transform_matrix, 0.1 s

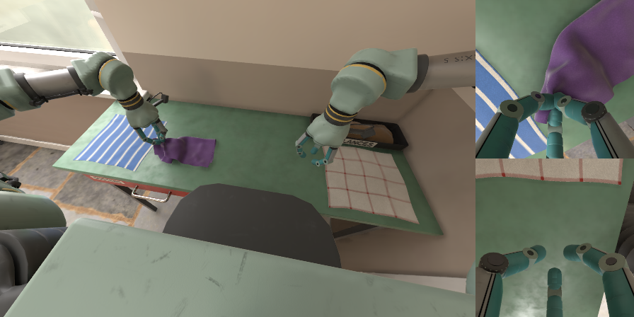R 406 -159 849, 0 0 -100, -87 50 0, 25, tips 0 -20 147, 18 10 147, -18 10 147. L 428 360 798, 0 -13 -99, -1 -99 13, 0, tips 0 4 147, 4 -4 144, -11 -6 147. Base. Head 10 56. Camera 95 13 1244, 55 10 -83, 17 -99 0
right matrix: -0.500 -0.866 0.003 0.406 -0.866 0.500 0.000 -0.159 -0.002 -0.002 -1.000 0.849; gripper: 0.025; thumb: 0.000 -0.020 0.147; index: 0.018 0.010 0.147; middle: -0.018 0.010 0.147
left matrix: 1.000 -0.005 -0.003 0.428 -0.006 -0.992 -0.127 0.360 -0.002 0.127 -0.992 0.798; gripper: 0.000; thumb: 0.000 0.004 0.147; index: 0.004 -0.004 0.144; middle: -0.011 -0.006 0.147
base: 0.000 0.000 0.000
head: 0.173 0.976

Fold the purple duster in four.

right matrix: -0.500 -0.866 0.003 0.406 -0.866 0.500 0.001 -0.159 -0.003 -0.002 -1.000 0.849
left matrix: 1.000 -0.001 0.003 0.426 0.000 -0.974 -0.228 0.381 0.003 0.228 -0.974 0.786; gripper: 0.042; thumb: 0.000 -0.028 0.123; index: -0.027 0.015 0.115; middle: 0.025 0.015 0.114
